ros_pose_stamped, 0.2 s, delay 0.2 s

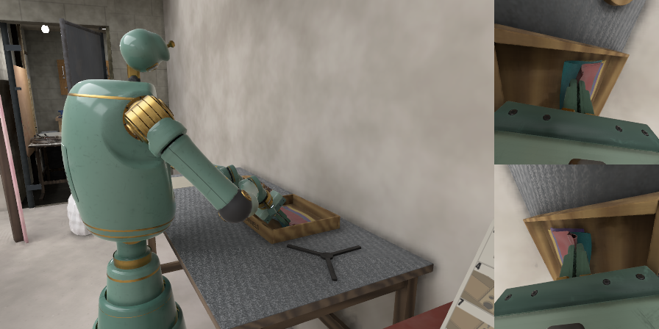R 547 -105 47, 70 1 -71, -71 -1 -70, 2. L 545 92 49, 71 2 -71, 71 2 71, 2. Base. Camera -97 -1154 540, 41 89 -22, 91 -42 -1
right_pose: {position: {x: 0.5466, y: -0.1052, z: 0.0470}, orientation: {x: -0.658, y: 0.650, z: -0.268, w: 0.271}}
right_gripper: {position: 0.0023}
left_pose: {position: {x: 0.5454, y: 0.0924, z: 0.0489}, orientation: {x: 0.646, y: 0.661, z: 0.274, w: 0.266}}
left_gripper: {position: 0.0022}
base: {forward: 0.0000, left: 0.0000, turn_left: 0.000}

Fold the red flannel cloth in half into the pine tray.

right_pose: {position: {x: 0.5401, y: -0.1057, z: 0.0467}, orientation: {x: -0.661, y: 0.645, z: -0.270, w: 0.272}}
right_gripper: {position: 0.0163}
left_pose: {position: {x: 0.5384, y: 0.0930, z: 0.0490}, orientation: {x: 0.646, y: 0.661, z: 0.274, w: 0.266}}
left_gripper: {position: 0.0162}
base: {forward: 0.0000, left: -0.0002, turn_left: 0.000}
